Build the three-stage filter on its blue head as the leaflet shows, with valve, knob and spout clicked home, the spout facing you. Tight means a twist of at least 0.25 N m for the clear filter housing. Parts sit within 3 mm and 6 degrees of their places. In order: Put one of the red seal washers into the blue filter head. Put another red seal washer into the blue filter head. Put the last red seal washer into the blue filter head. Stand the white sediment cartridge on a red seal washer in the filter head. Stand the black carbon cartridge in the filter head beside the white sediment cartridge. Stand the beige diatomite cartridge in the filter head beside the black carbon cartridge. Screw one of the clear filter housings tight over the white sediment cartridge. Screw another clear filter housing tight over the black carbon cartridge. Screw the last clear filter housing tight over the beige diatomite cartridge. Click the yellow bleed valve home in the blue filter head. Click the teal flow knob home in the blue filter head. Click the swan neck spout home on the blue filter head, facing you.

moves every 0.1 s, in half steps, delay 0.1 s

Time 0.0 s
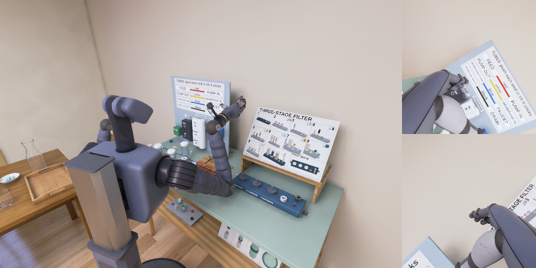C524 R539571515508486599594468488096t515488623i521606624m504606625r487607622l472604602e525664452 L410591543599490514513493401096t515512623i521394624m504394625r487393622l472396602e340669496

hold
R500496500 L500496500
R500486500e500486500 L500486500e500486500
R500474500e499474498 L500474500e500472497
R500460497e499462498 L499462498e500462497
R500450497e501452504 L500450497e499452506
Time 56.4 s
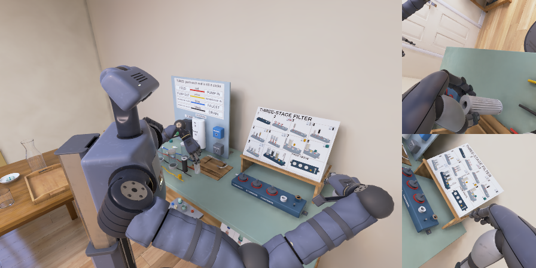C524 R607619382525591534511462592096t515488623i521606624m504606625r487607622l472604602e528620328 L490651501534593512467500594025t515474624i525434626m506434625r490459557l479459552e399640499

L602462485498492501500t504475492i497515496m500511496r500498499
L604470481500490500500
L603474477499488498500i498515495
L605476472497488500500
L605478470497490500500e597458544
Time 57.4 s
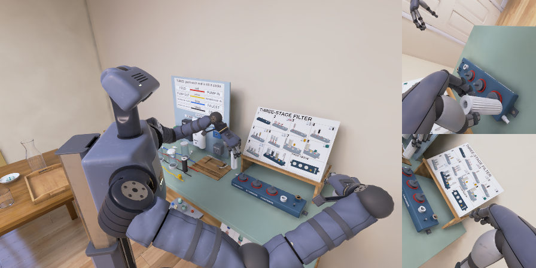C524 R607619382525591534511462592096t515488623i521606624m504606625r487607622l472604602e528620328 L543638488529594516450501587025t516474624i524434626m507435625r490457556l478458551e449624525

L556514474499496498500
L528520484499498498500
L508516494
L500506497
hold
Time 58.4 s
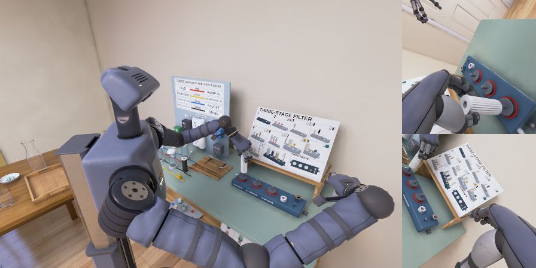C524 R607619382525591534511462592096t515488623i521606624m504606625r487607622l472604602e528620328 L553641483529594516447502585025t515474624i524434626m506434625r490457556l478458551e462629520

L503514497
L502516499498500504500
L500522500
L500526500
L500526500
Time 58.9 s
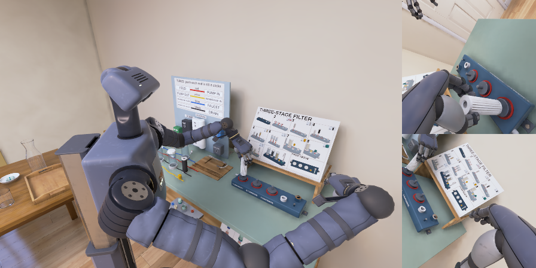C524 R607619382525591534511462592096t515488623i521606624m504606625r487607622l472604602e528620328 L554646483524596515447500585025t515474624i524434626m506434625r490457556l478458551e463629519

L500522500
L500512500
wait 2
Lt503480495i498511497m500508498
Lt501493499i499504499m500503499
Lt500501500i500499500m500499500
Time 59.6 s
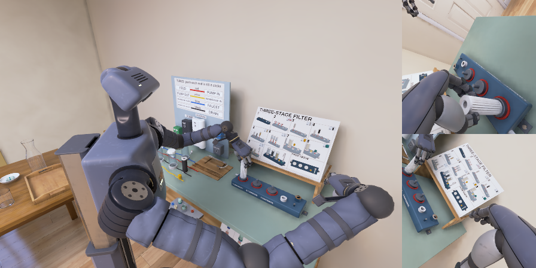C524 R607619382525591534511462592096t515488623i521606624m504606625r487607622l472604602e528620328 L554650483525596515447500585025t515474624i524434626m506434625r490457556l478458551e461631519

Lt500502500i500498500m500498500
Lt500503500i500497500m500497500
Lt500503500i500496500m500496500
Lt500508500i500491500m500491500r500502504l500502504
Lt500506500r500501503l500501503
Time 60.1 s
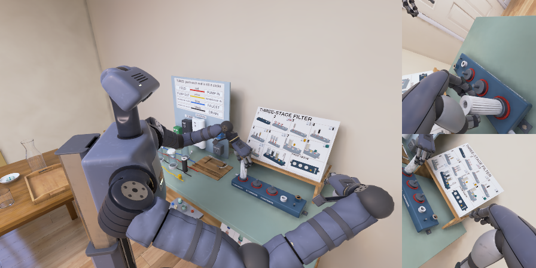C524 R607619382525591534511462592096t515488623i521606624m504606625r487607622l472604602e528620328 L554650483525596515447500585032t514478625i524430626m506431625r490457556l478458551e461631519

Lr500502507l501502506
Lr500501504
Lt501500500r500500504l500500503
Lm501500500r500500502l500500502
Lr500500502l500500502
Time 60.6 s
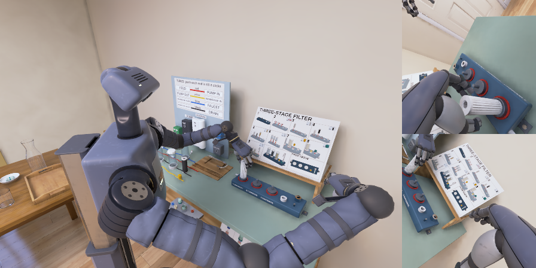C524 R607619382525591534511462592096t515488623i521606624m504606625r487607622l472604602e528620328 L554650483525596515447500585046t515484625i524423626m506423625r490459563l478460557e461631519

Lr500500502
Lr500500502
Lr500501501
Lr500501501
hold
L497484500
L496466501
L484440506502498499500
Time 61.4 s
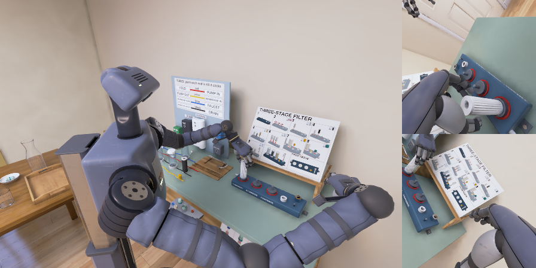C524 R607619382525591534511462592096t515488623i521606624m504606625r487607622l472604602e528620328 L554648483525596515447500585045t515484625i524423626m507423625r490460566l478461559e462631519

L466424510t500501500i500499500m500498500
L442428518502498499500
L422448526
L406472531500498500500e405468533
L402488532500498500500e398484518
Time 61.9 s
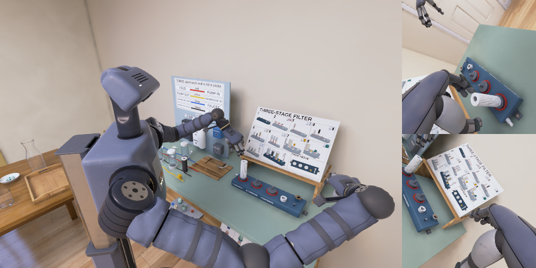C524 R607619382525591534511462592096t515488623i521606624m504606625r487607622l472604602e528620328 L540632488526595517446500584047t515484625i524422626m507421625r490460566l478461559e455622526

L402502532502498499500e398520494
L406512534502498499500e408548470
L406520537e412562454
L404524538503496500500e414562444
L403526540
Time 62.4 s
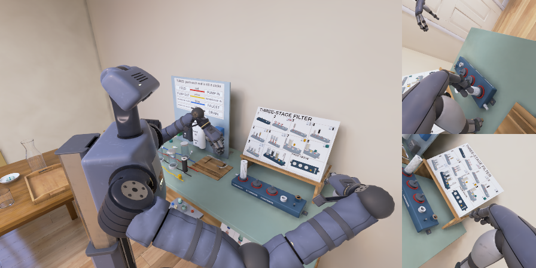C524 R607619382525591534511462592096t515488623i521606624m504606625r487607622l472604602e528619328 L515633497527595518444500583048t515484625i524422626m507421625r490460566l478461559e429629522

L403528540502496499500
L404532541
L405534543501498502500
L408536543501498502500e425518432
L408540543503498500500e422506432
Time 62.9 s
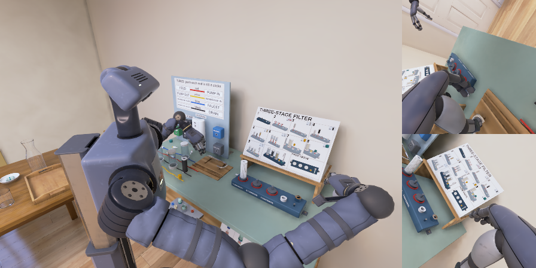C524 R607619382525591534511462592096t515488623i521606624m504606625r487607622l472604602e528620328 L490641507528594520442500582048t515484625i524422626m507421625r490460566l478461559e408641504

L410542542502498499500e413486437
L416542539e426480442
L436536530501498502500
L461530519501498502500
L485518510
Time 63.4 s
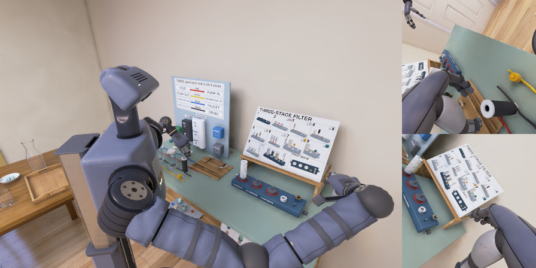C524 R607619382525591534511462592096t515488623i521606624m504606625r487607622l472604602e528619328 L470651517529593521441500581048t515484625i524422626m507421625r490460566l479461559e390640488

hold
L500500500
hold
L499502498
L499512498
L500524500
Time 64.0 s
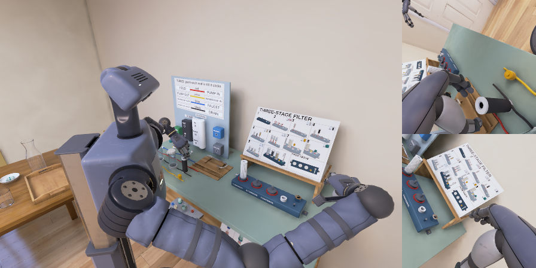C524 R607619382525591534511462592096t515488623i521606624m504606625r487607622l472604602e528620328 L468652518529593521441500581048t515484625i524422626m507421625r490460566l479461559e389640486

L500534500
L499540498
L499536498
L499528498
L500514500
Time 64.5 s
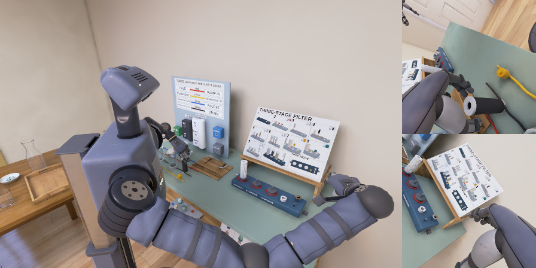C524 R607619382525591534511462592096t515488623i521606624m504606625r487607622l472604602e528620328 L468661517529593521441500581048t515484625i524422626m507421625r490460566l479461559e388642482

L500504500
hold
Lt500492500i500509500m500508500
Lt500487500i500513500m500512500
L500500500i500514500m500512500
Lt500494500i500507500m500505500
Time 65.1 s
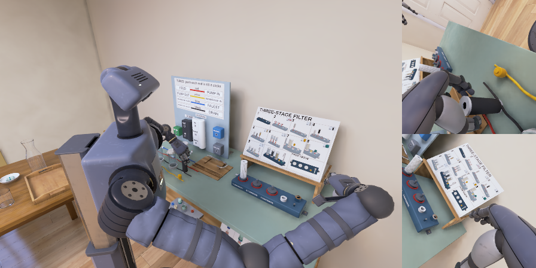C524 R607619382525591534511462592096t515488623i521606624m504606625r487607622l472604602e528620328 L468663518529593521441500581035t515478625i524429626m507428625r490460566l479461559e388643481

Lt500500499i500503499
Lt501489497i499506498m499503498r500500499
Lt502479494i498510497m499508497r500500497l500500497
Lt503472491i498514496m499512495l501500497
Lr500500497
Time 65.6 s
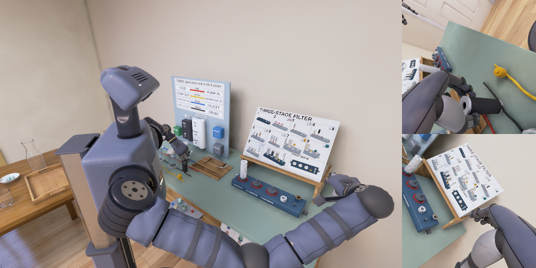C524 R607619382525591534511462592096t515488623i521606624m504606625r487607622l472604602e528620328 L468663518529593521441500581027t515475624i524434626m506433625r490460565l478461559e388643481

Li498515495r500500497l501499498
Lt503475492l501499498
Lr500500497l500500498
Lm500511496r500500497l500500498
L503494500500498500500
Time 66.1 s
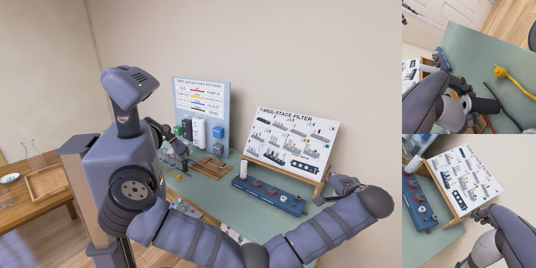C524 R607619382525591534511462592096t515488623i521606624m504606625r487607622l472604602e528620328 L468663518529593521441500581025t515474624i524434626m506434625r490460560l479460554e388643481

L510482499r500499497l500499498
L529470497500498500500
L556460492500496500500
L581454487500492500500r499499499l500499499
L594452481500492500500
